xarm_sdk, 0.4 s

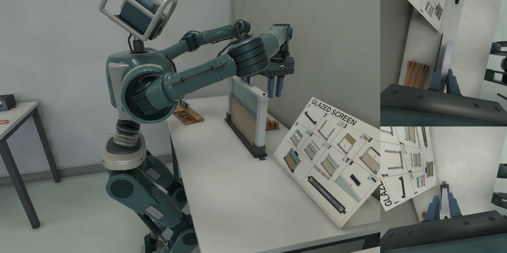R 496 -154 311, 0 0 -100, -99 -14 0, 22. L 495 121 324, 0 -34 -94, -100 1 0, 13. Base. Camera 49 -962 608, 14 89 -43, 98 -18 -5
right.set_servo_cartesian([496.4, -154.2, 310.9, 180.0, -0.1, -82.1])
right.set_gripper_position(168)
left.set_servo_cartesian([495.2, 121.4, 324.1, 179.9, -20.1, -90.3])
left.set_gripper_position(102)
base.move(0.0, 0.0, 0.0)

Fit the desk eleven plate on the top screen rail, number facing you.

left.set_servo_cartesian([495.0, 121.2, 313.1, 179.9, -20.1, -89.8])
left.set_gripper_position(2)
base.move(-0.1, 0.2, 0.0)
